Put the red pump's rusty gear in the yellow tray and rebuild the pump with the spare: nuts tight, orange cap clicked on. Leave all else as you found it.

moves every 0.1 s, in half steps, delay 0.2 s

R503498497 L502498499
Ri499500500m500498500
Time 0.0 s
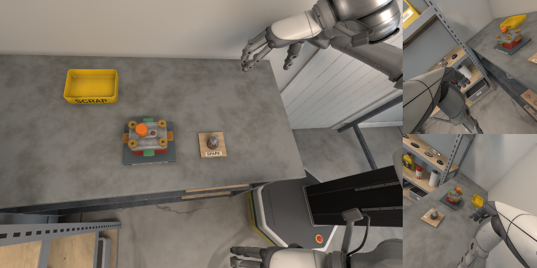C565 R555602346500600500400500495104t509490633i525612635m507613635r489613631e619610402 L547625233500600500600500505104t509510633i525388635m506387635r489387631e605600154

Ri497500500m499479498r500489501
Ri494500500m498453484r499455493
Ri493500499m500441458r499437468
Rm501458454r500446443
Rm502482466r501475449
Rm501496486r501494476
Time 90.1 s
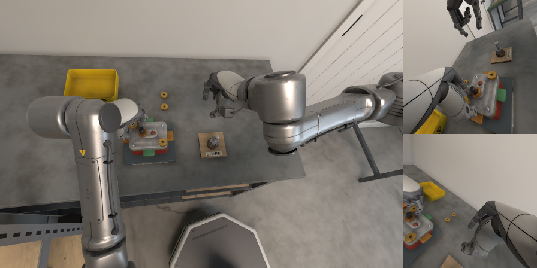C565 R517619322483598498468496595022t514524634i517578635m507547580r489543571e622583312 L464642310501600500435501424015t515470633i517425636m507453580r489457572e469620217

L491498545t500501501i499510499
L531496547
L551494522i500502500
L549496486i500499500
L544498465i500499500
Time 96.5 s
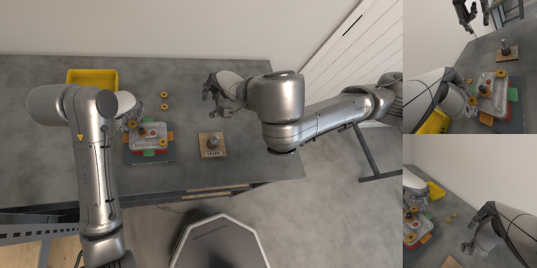C565 R517619322483598498468496595022t514524634i517578635m507547580r489543571e621583312 L464642316500600500435500424011t515469634i517431635m507452579r489457571e470619220

L503490497t501481494m500500497r500500497
L503484497t501481494m500500497r500500497
Lt501481494m500500497r500500497
Lt501481494m500500497r500499497
Lt501481494m500500497r500499497
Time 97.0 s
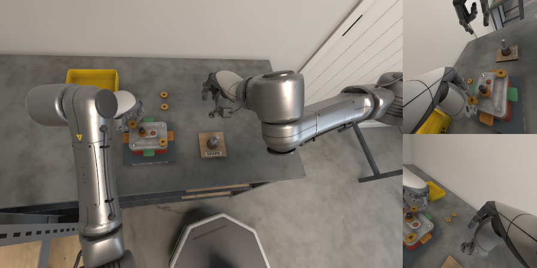C565 R517619322483598498468497595022t514524634i517578635m507547580r489543571e621583312 L464641316501600500435500424010t516468634i517432635m507452574r489457566e470619220

Lt501482494m500500497r500499497
Lt501482494m500500497
Lt501482494m500499497r500499498
Lt501482495
L502496499t501482495r500498499
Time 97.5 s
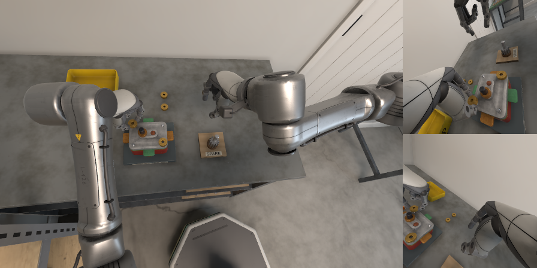C565 R517619322483598498468496595022t514524634i517578635m507547580r489543571e621583312 L464640315500600500435500424010t516468634i517432635m507452569r489455562e470619221

Lt501482495
Lt501482494
L502496499t501481494
Lt501481494
Lt501482494
Lt501482494
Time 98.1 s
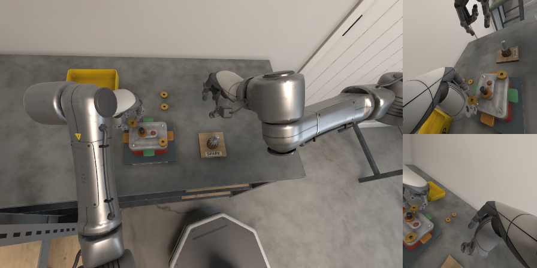C565 R517619322483598498468496595022t514524634i517578635m507547580r489543571e621583312 L464640316500600500435500424010t516468634i517432635m507451568r489453560e469619221

L502486499t501482494
L502468499t501482494
L501468520t501482494
L502492554t501482494
L504520584t502482494
L504536600t502482495
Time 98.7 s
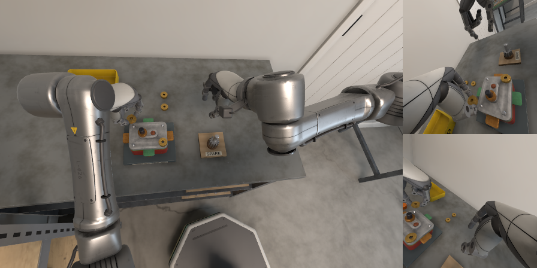C565 R517619322483598498468496595022t514524634i517578635m507547580r489543571e621583312 L464636320501600500435500424010t516468634i517432635m507451567r489453560e468616226

L503542601t502482495
L504542600t502482495
L503546595t502482494
L505552591t502481494
L502556567t502481494
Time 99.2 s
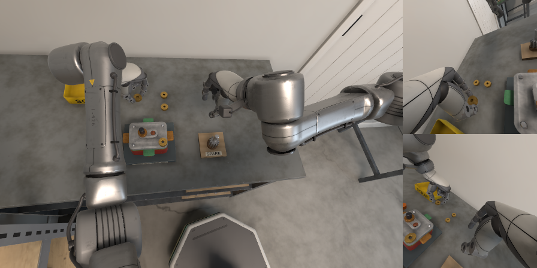C565 R517619322483598498468496595022t514524634i517578635m507547580r489543571e621583312 L464647346501600499435500424010t516468634i517432635m507451567r489453560e470604247

L503556531t502482494
L501550504t502482494
L502538496t502482494
L502520496t502482494
Lt502485496i502515496
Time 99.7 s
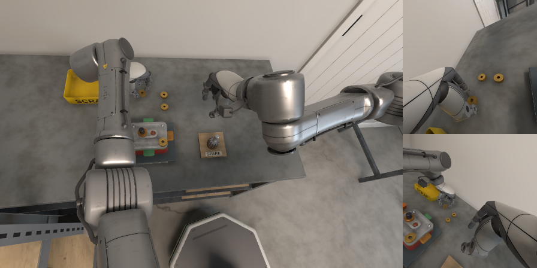C565 R517619322483598498468496595022t514524634i517578635m507547580r489543571e621583312 L464660355501600500435500424010t516468634i517432635m507451567r489453560e473596257

Lt501491498i501509498
Lt501493498i501507498
hold
L502498496t501492498
Li500507498
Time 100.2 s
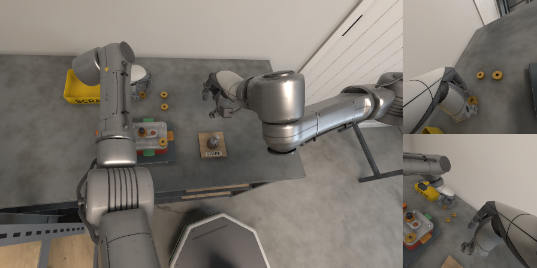C565 R517619322483598498468496595022t514524634i517578635m507547580r489543571e621583312 L464662355500600500435500424011t515468634i517431635m507451567r489453560e474596257

L502498496
hold
L502498496
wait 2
Lt501496499i501504499
Lt500499500i500501500
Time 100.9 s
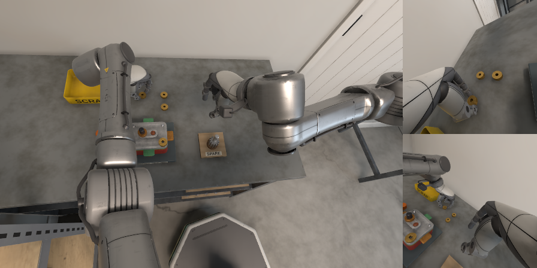C565 R517619322483598498468496595022t514524634i517578635m507547580r489543571e621583312 L464662355500600500435500424011t515468634i516431635m507451567r489453560e474596257

Lt500501500i500499500
Lt500501500
Lt500501500i500499500
Lt500501500i500499500
Lt499505500i500495500m500500501
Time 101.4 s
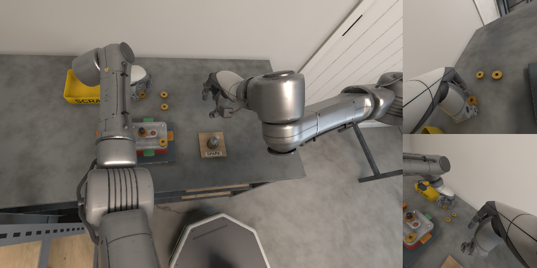C565 R517619322483598498468496595022t514524634i517578635m507547580r489543571e621583312 L464662355500600500435500424014t515470634i516429635m507451567r489453560e474596257

Lt499505500i500494500m500501506r500502505
Lt499505500m500502508r500503507
Lm500502508r500503507
Lm500500506r500501506
Lm500500505r500500504
Lm500500502r500500503
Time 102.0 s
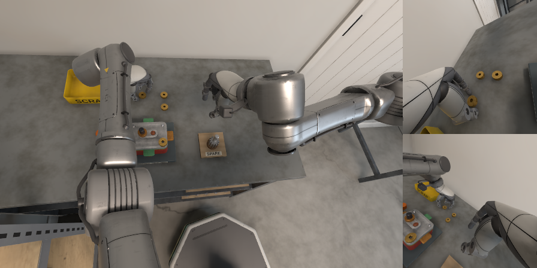C565 R517619322483598498468496595022t514524634i517578635m507547580r489543571e621583312 L464662355500600500435500424022t514476634i516423635m507454576r489457567e474596257

Lm500500502
L502486496
L502472496
L502452496500504500500
L503436495500508500500
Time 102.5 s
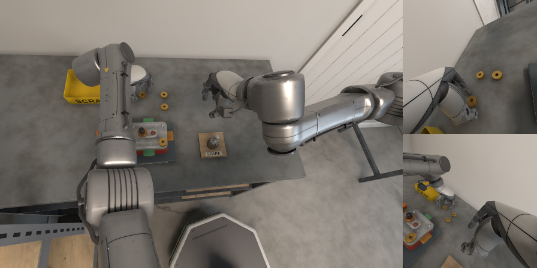C565 R517619322483598498468496595022t514524634i517578635m507547580r489543571e621583312 L464660355500600500435500424022t514476634i516423635m507453580r489457571e473597256

L507420483500514500500
L515412466500518500500e488508486
L525420441500522500500
L537442417499524498500
L542464402497524500500
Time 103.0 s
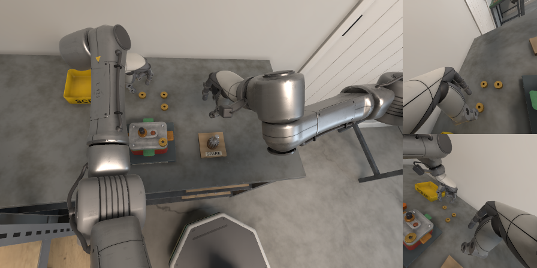C565 R517619322483598498468497595022t514524634i517578635m507547580r489543571e621583312 L466642351500600501428501431022t514476634i516423635m507453580r489457571e470600251

L545480397497524500500
L547488396497524497500
L545490397497524497500
L544490398499524498500e476526433
L547492398497524500500e451512426
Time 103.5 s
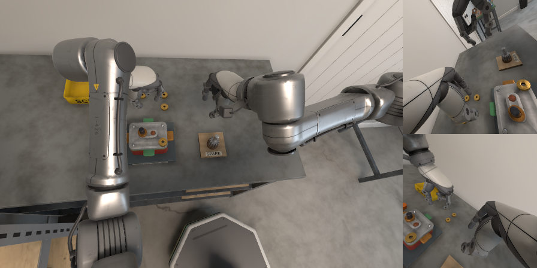C565 R517619322483598498468496595022t514524634i517578635m507547580r489543571e621583312 L477635326500600501415500447022t514476634i516423635m507453580r489457571e470613233

L542496408496524498500e448502437
L532504427497522497500e455496452
L522506452497516497500e467492471
L512504477497508497500
hold
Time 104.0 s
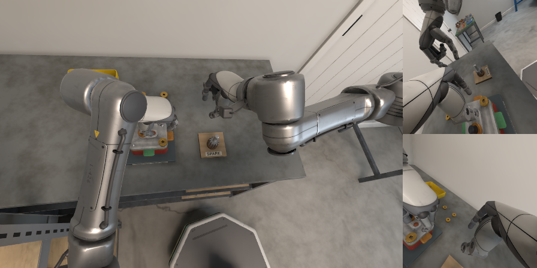C565 R517619322483598498468496595022t514524634i517578635m507547580r489543571e621583312 L486634304499600501406500465022t514476634i516423635m507453580r489457571e459615217

hold
hold
hold
hold
hold
hold
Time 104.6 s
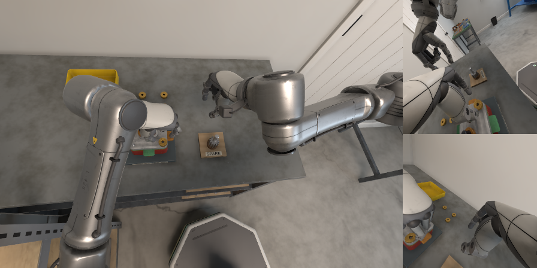C565 R517619322483598498468496595022t514524634i517578635m507547580r489543571e621583312 L487635303500600500406500467022t514476634i516423635m507453580r489457571e458614217

hold
L503500500
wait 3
L502518499
L502536499
L502540499
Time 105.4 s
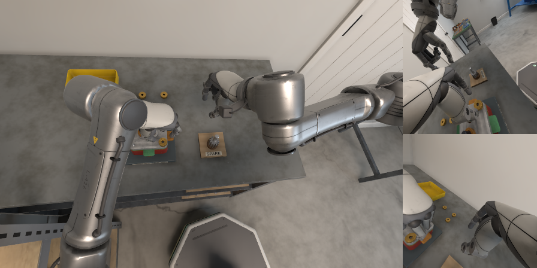C565 R517619322483598498468496595022t514524634i517578635m507547580r489543571e621583312 L487636303500600500406500467022t514476634i516423635m507453580r489457571e459615217

L502528499
L502514499
hold
hold
hold
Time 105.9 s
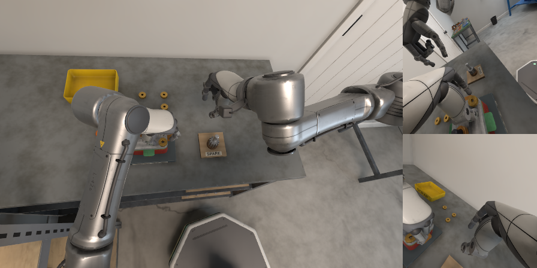C565 R517619322483598498468496595022t514524634i517578635m507547580r489543571e621583312 L487643303500600500406500467022t514476634i516423635m507453580r489457571e460616215

Lt501497500i500502500
Lt501494500i500506500
Lt501491500i500509500
Lt500497500i500503500
Lt502481494i503519494m500500498r500500498
Lt504464485i506534484m500500496r500500497
Lt506453475i508544474r500500497
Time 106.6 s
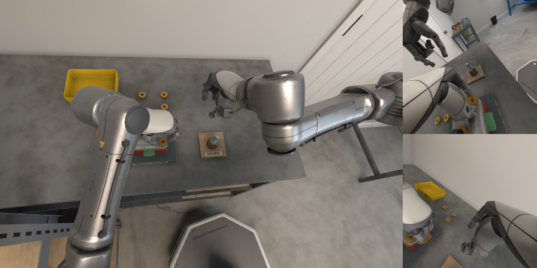C565 R517619322483598498468496595022t514524634i517578635m507547580r489543571e621583312 L487643303500600500406500467011t515469634i517431635m507453580r489457571e460616215

L503498497t506455476m500500496r500500497
L503498497500484500500t506454475i508543474m500500497r500500497
L504498499500454500500t506455475m500500497r500500497
L504498499500428500500t506455475i508544474m500500497r500499497e550540457
L506498498501420502500t506458476i508541476m500500497r500499497
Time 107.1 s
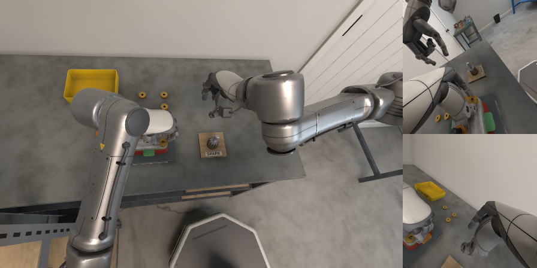C565 R517619322483598498468496595022t514524634i517578635m507547580r489543571e621583312 L487643303501600500411500454004t516464632i518434633m507453574r489457566e462618212

L506496498501436502500t506457476i508542476m500500497r500499497
L504496499501466502500t506456476m500500497r500499497
L506498500500488500500t506456476i509542475m500499497
Lt506456476r500499498
Lt506457476i509542476m500499499r500498499
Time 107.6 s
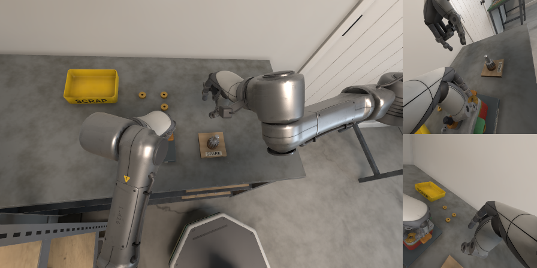C565 R517619322483598498468496595022t514524634i517578635m507547580r489543571e621583312 L486643303500600500439500421005t516464633i517434634m507453569r489455561e471625205

Lt502476491i504523491r500499500
Lt500499500i500501500m500501501r500501501
Lt500499500i501500500
Lt500499499i500499500
hold
Lt501497499i500500499
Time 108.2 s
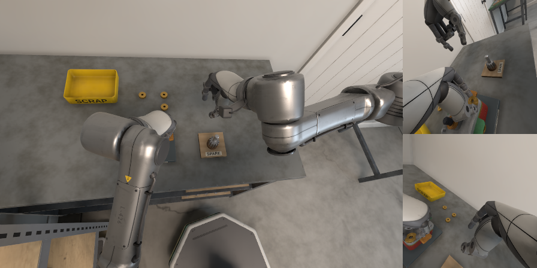C565 R517619322483598498468496595022t514524634i517578635m507547580r489543571e621583312 L487642303500600500439500421010t515469634i517432634m507453569r489455561e472625205

Lt500499499i500497500
Lt500498499i500497500
L508498488500502500500t500498498
L518496469500508500500t501497498i500501500
L508496467501508502500i500502500
L478496487t500502501i500501500m500500503r500501503
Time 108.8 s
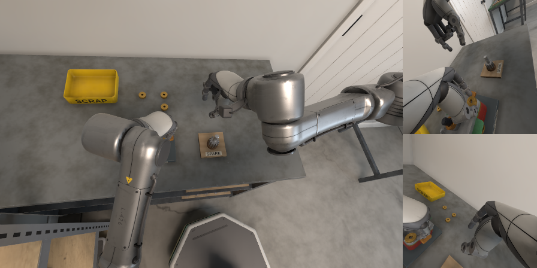C565 R517619322483598498468496595022t514524634i517578635m507547580r489543571e621583312 L488642301501600500437500422012t516469632i517429634m507453569r489455561e472625203

L457498511500502500500t499504502i499499501m500500506r500501506e480488517
L450500528t499504502i499501500m500500506
L467502542i499509499
L509500553i501512498
L543496540i500504499m500500502r500500501
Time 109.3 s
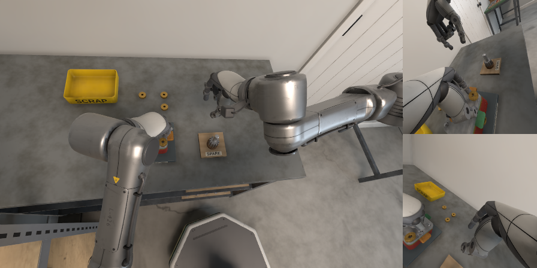C565 R517619322483598498468496595022t514524634i517578635m507547580r489543571e621583312 L482643304500600500435500424016t515472634i516426635m507453575r489456567e468623206

L549494502i500499500r500501503
L547496472i500497501m499500503
L547498462
L530498455t502489499
L494498447t503486499e500508457
